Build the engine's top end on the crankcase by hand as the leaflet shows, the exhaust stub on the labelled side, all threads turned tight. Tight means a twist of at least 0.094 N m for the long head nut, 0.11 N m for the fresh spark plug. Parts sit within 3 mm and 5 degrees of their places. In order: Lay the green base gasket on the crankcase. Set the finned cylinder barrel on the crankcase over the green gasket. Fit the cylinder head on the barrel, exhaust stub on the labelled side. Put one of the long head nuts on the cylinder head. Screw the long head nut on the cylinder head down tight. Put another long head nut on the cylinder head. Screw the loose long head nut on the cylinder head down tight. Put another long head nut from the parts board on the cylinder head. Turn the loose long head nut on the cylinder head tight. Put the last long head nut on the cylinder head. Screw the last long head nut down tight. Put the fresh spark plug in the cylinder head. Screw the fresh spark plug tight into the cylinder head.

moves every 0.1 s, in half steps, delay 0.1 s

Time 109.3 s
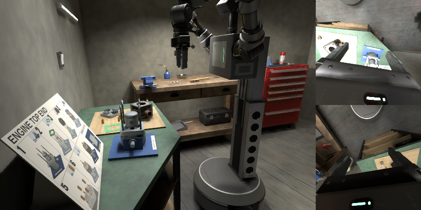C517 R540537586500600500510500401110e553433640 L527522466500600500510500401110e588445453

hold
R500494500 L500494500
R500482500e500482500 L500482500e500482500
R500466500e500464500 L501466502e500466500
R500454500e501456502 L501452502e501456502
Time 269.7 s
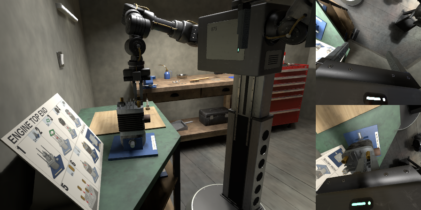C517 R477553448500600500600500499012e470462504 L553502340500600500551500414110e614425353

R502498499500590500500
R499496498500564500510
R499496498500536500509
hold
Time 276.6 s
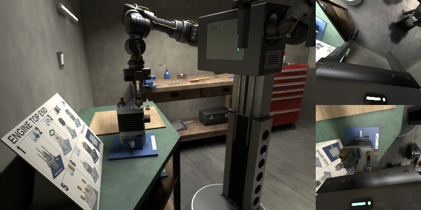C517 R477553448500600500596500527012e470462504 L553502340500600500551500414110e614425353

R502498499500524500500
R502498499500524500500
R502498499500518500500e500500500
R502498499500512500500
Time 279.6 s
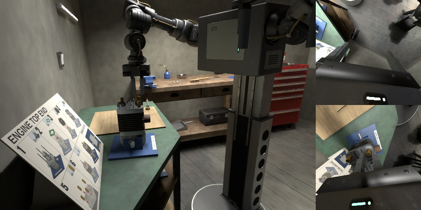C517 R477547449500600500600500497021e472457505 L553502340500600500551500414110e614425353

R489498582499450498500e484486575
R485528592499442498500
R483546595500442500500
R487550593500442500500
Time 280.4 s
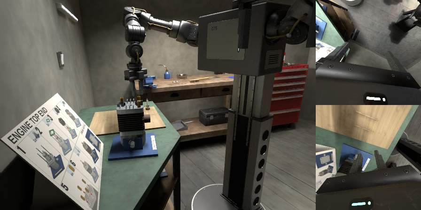C517 R472559486500600500570500572035e465459537 L553502340500600500551500414110e614425353

R489548592500442500500e498558593
R486548591500442500500e506560597
R488550591501440502500
R488548591501442502500
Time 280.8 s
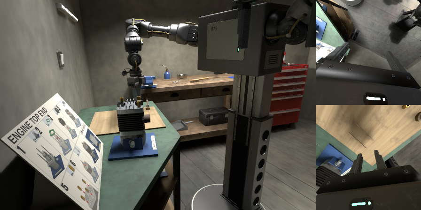C517 R469570507501600500532500595035e465471557 L553502340500600500551500414110e614425353

R488548591500442500500e527550590
R488548591500442500500
R488548591500440500500e537544584
R486550591501440502500e541542578 Le502500499
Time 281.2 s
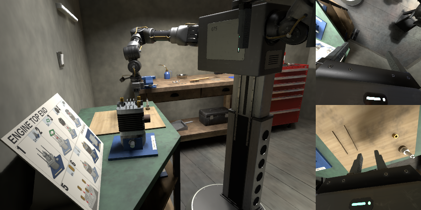C517 R466581526500600500489500599035e470481577 L553502340500600500551500414110e614425353

R487550593501440502500
R489544586500444500500
R491536570500454500500
R493526548500468500500e525516531
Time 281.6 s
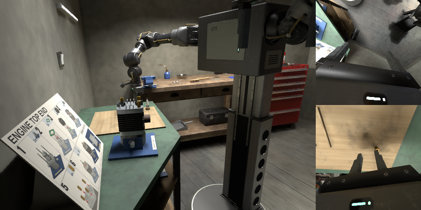C517 R463591545501600500449500586035e479488592 L553502340500600500551500414110e614425353

R496512523501484502500e515516518
R498504507e508508510
R500500500e500500500
R500500500500500500500
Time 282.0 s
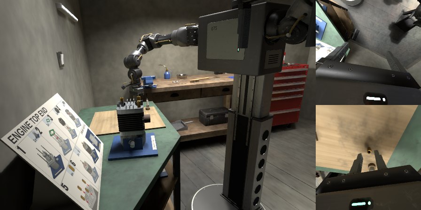C517 R462594550500600500440500580035e483491596 L553502340500600500551500414110e614425353

hold
hold
R500502500500512500500
R500504500500524500500
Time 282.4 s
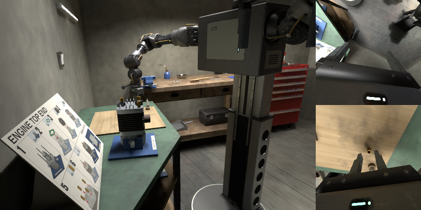C517 R462594550500600500440500580035e483491596 L553502340500600500551500414110e614425353

R500506500500530500500
R498506501500532500500
R498504501500532500500
R501506502500530500500
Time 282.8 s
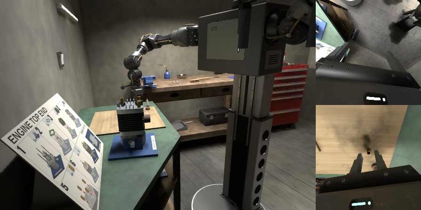C517 R462595550500600500460500592035e483492596 L553502340500600500551500414110e614425353

R501512502500526500500
R501518502498520501500
R500522500500510500500
R500522500
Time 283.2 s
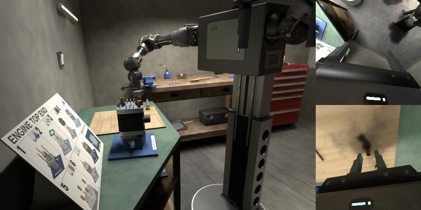C517 R462598551500600500477500597035e483493596 L553502340500600500551500414110e614425353

R500514500500500500500
hold
hold
R500500500500500500465
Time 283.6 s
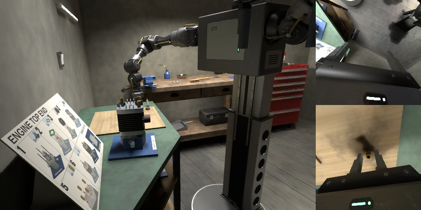C517 R462601550500600500477500597035e482494595 L553502340500600500551500414110e614425353

hold
R500500500
hold
hold
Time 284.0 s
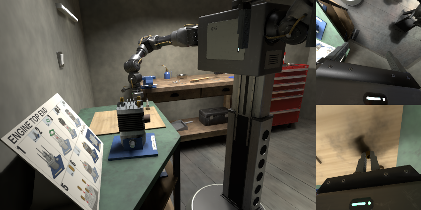C517 R462601550500600500477500597012e482494595 L553502340500600500551500414110e614425353

hold
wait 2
R500476496500498500500
R499450487500492500500
R499436460500478500500e486470486
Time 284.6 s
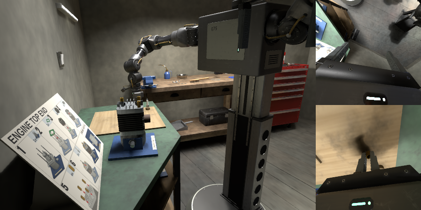C517 R462599550500600500476500597012e482493595 L553502340500600500551500414110e614425353

R500432429500462500500
R498436408500450500500
R498446402501446497500
R497448400502446499500
